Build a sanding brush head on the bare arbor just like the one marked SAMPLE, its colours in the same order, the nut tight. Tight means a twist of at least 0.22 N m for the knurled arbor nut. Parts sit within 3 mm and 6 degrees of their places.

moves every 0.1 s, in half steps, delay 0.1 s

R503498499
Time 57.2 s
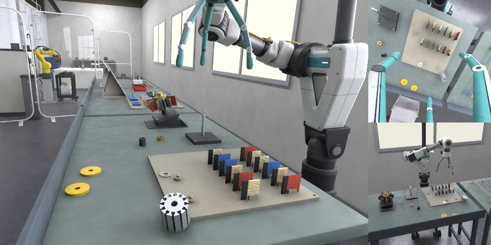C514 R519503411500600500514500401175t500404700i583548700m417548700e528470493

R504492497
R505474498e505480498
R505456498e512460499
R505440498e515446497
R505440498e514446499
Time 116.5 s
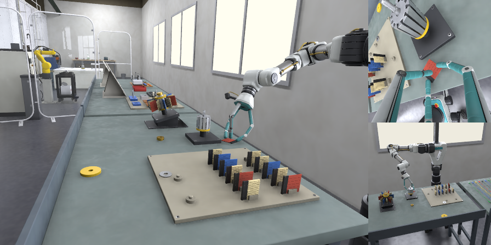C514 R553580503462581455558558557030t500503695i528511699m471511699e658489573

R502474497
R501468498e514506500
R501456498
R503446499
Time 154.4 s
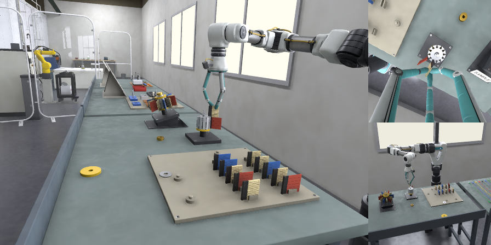C514 R535550508501600500469501595001t500491699i504504698m495504698e609477561

R500544500
R501538498t500515494i483487491
hold
R503512499
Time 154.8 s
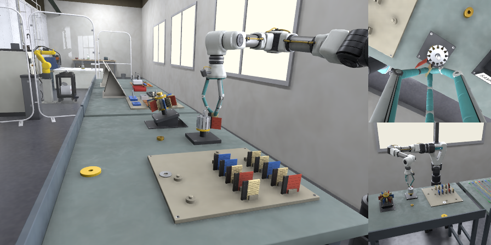C514 R535557508503600499469502595001t500491699i504503698m495504698e608478561

hold
hold
hold
R502498497
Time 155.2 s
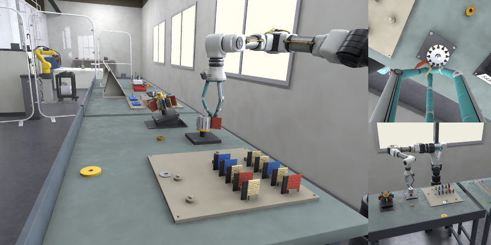C514 R535559508503600499469502595000t500491698i504503698m495504698e608478561

hold
hold
hold
hold
hold
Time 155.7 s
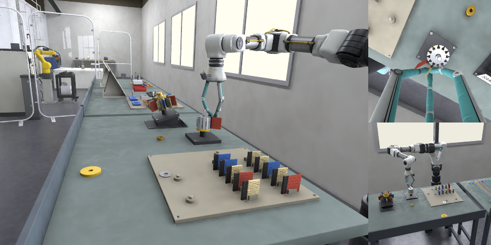C514 R535559508503600499469502595000t500491698i504503698m495504698e608478561

R502498497t500508497i491493496m509495496
Rt500499500i500500501m500500501
Ri501500500m499500500
Rt500499500i501501500m499501500
Rt500499500i502501499m499501499
R501494498t500498500i502501500m498501500
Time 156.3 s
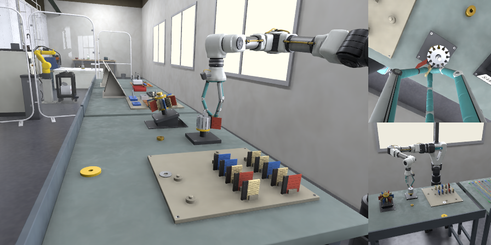C514 R535559508503600499469502595005t500488699i505505699m494505699e608478561

R501468498t500493500i510504500m493503500
R503440492m493503501
R503426454501500503500t500497501m494503501
R504432411
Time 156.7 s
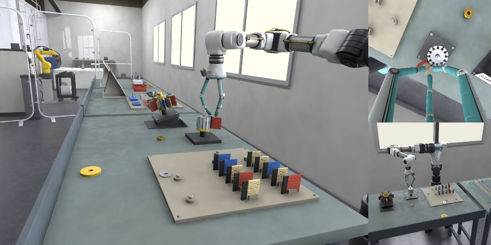C514 R535554507503600498469502595021t500482699i514509699m487508699e608477561

R503458365e432450450
R502484336502500501500m499500500e416448435
R503504322e403448418
R504514318e401454407
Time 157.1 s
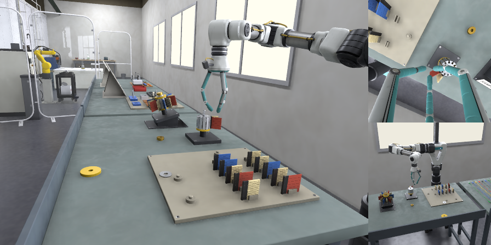C514 R534548488501600499469501595022t500482700i515509699m485509699e600471555

R503518315e401460398
R503520315499500502500e403466387
R504520313e405476376
R503522315e411482368
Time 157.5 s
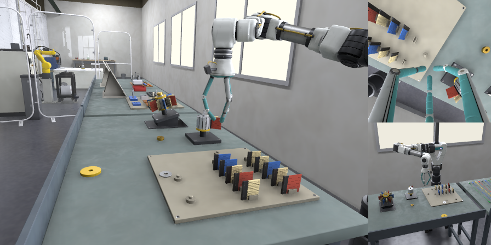C514 R534551460501600500469500595023t500482700i515509699m485509699e584463539

R504532321499502502500e417494362
R503544334e428504370
R505558376
R505566421498500503500
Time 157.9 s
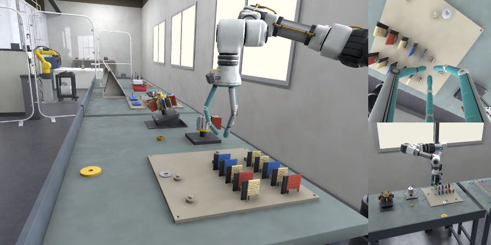C514 R534557433501600500470500595023t500482700i515509699m485509699e570461517

R505552463
hold
hold
hold
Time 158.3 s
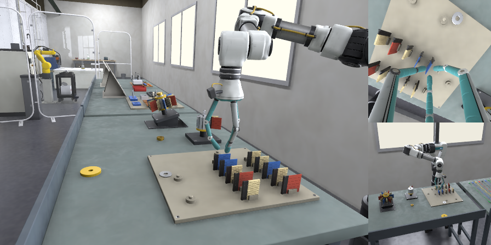C514 R534564427500600500470500595023t500482700i515509699m485509699e565464509

R503500499500500500500
hold
R503502499t500504499i499499500m502499500
R504514498t500506499i497498500m504498500
R505530496t500505500m504498500
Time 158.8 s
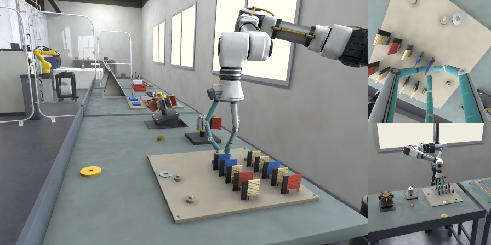C514 R534565427500600500470500595020t500485699i515509699m486508699e565465509

R507532497t500504500i497498500m504498500
R506526499t500504500i497498500m504498500
R503514499t500505500i497498500m504498500
Rt500504500i497498500m504498500
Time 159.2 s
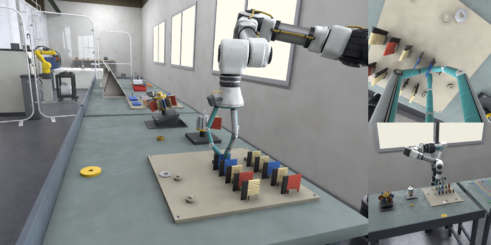C514 R535569426500600500470500595009t500491699i511506699m491506699e564467508

Rt500504500i497498500m504497500
Rt500499500i497498501m499500500
Ri496498501
Ri496497500
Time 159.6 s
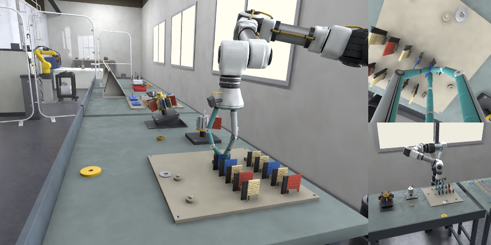C514 R535570426500600500470500595005t500492700i508505700m493505700e564468508

Ri495496499
R504496498t500507497i493495496m508495497
R504488498t500514494i487492493m516490493
R504476498t500518492i482489490m520488490
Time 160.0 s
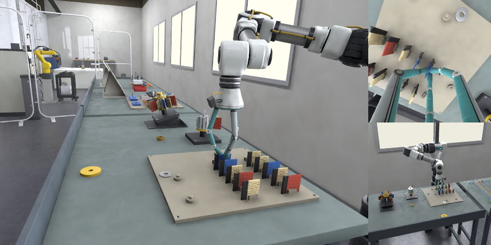C514 R535570426500600500470500595001t500492699i504503699m494504699e564468508

R501450498t500517494i482488491
R501422498t500515494i483488491e512464507
R501386503e520444513
R503360511500498500500
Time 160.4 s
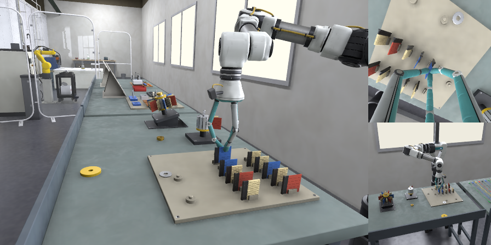C514 R535563426500600500470500595000t500494698i504503699m496504698e565465509

R501364550501492498500i482488491m517489492
R501386593501484498500t500515495
R498424634501476498500
R497452659500472500500e573514629
